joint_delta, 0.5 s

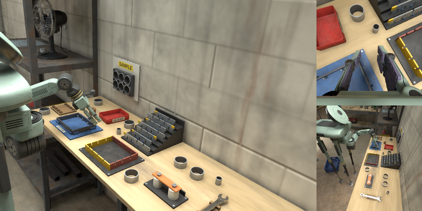R joints -100 88 62 130 77 78 -7, 615 143 85, 51 -26 -82, -44 -90 1, 42. Torso joints 573. Camera -44 -997 697, 65 67 -37, 74 -67 7

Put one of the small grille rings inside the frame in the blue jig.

R602471511397447522711500
